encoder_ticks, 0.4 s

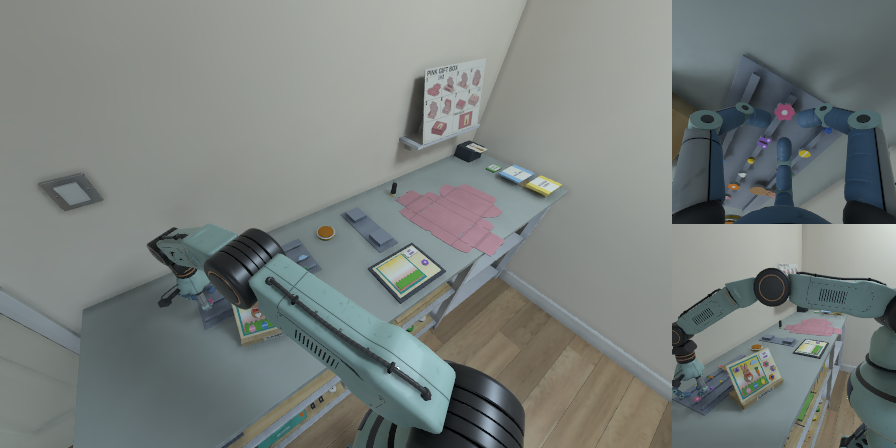R joints -23 68 47 -2 60 25, 622 272 47, 0 0 -100, 100 -1 0, 32, tips 0 -24 133, 21 12 132, -21 12 133. Torso joints 312. Base. Camera 38 164 769, 60 -41 -68, -56 -83 0
1784,2823,2579,2020,2736,2332,32,0,-24,133,21,12,132,-21,12,133,312,0,0,2048

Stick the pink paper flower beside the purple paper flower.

1785,2863,2542,2022,2742,2329,32,0,-24,133,21,12,132,-21,12,133,312,0,0,2048
